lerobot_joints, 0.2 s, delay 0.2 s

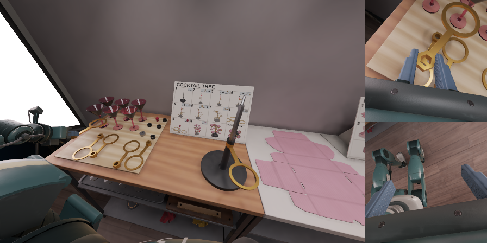R joints 144 72 -96 139 -43 106 -107, 215 -250 306, 0 0 -100, 0 -100 0, 110. L joints 89 128 -99 109 -110 34 23, 279 679 134, 63 39 -67, 52 -85 0, 27. Torso joints 330. Base. Head 25 34. Camera 109 38 496, 75 35 -56, 43 -90 0
{"right_j1.pos": 144.1, "right_j2.pos": 71.9, "right_j3.pos": -95.8, "right_j4.pos": 138.8, "right_j5.pos": -43.4, "right_j6.pos": 106.1, "right_j7.pos": -107.0, "right_grip.pos": 100, "left_j1.pos": 89.1, "left_j2.pos": 128.3, "left_j3.pos": -99.5, "left_j4.pos": 109.5, "left_j5.pos": -110.4, "left_j6.pos": 34.0, "left_j7.pos": 23.2, "left_grip.pos": 25, "t1.pos": 330.2, "forward.pos": 0.0, "left.pos": 0.0, "turn_left.pos": 0.0, "pan.pos": 25.2, "tilt.pos": 34.4}

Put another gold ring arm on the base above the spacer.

{"right_j1.pos": 144.3, "right_j2.pos": 72.0, "right_j3.pos": -96.1, "right_j4.pos": 139.0, "right_j5.pos": -43.5, "right_j6.pos": 105.9, "right_j7.pos": -107.1, "right_grip.pos": 100, "left_j1.pos": 87.2, "left_j2.pos": 129.6, "left_j3.pos": -86.7, "left_j4.pos": 120.0, "left_j5.pos": -100.0, "left_j6.pos": 42.9, "left_j7.pos": 15.8, "left_grip.pos": 0, "t1.pos": 331.2, "forward.pos": -0.1, "left.pos": 0.2, "turn_left.pos": 0.0, "pan.pos": 25.2, "tilt.pos": 34.4}
